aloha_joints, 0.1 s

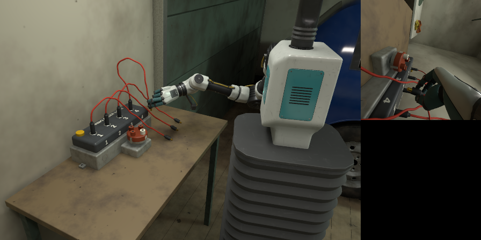R joints 2 41 111 84 -37 -106, 542 -282 1010, 92 2 -39, 6 98 19, 8, tips 12 32 124, 23 58 126, 1 53 124, -10 42 56, -22 42 51. Torso joints 409. Base. Camera 182 881 1567, 16 -87 -47, -98 -20 3
[0.031, 0.716, 1.944, 1.460, -0.649, -1.852, 0.08, 0.012, 0.032, 0.124, 0.023, 0.058, 0.126, 0.001, 0.053, 0.124, -0.010, 0.042, 0.056, -0.022, 0.042, 0.051, 0.409, 0.000, 0.000, 0.000]

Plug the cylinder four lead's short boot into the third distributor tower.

[0.083, 0.453, 1.909, 1.352, -0.644, -2.027, 0.00, 0.018, 0.064, 0.111, 0.021, 0.040, 0.119, 0.005, 0.040, 0.117, -0.010, 0.043, 0.056, -0.021, 0.042, 0.051, 0.409, 0.000, 0.000, 0.000]
